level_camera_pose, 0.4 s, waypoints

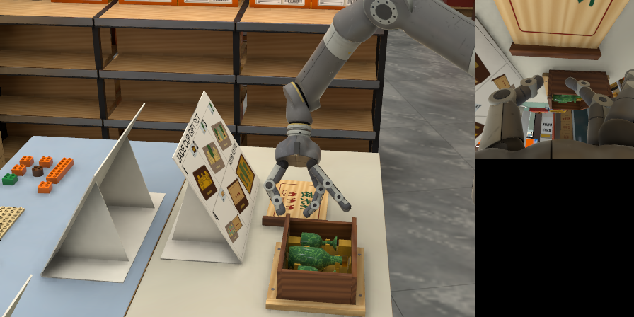R 131 882 1576, -8 82 -56, 99 0 -15, 42, tips 0 -34 176, 30 124 157, 0 31 178, -30 123 158. Camera 951, 0 43 90, 100 1 0
R533721644492582444599500485042t500500500i500500500m500500500r500500500

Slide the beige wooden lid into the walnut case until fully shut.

R533721644491582443599500485042t500501500m500499500r500501499
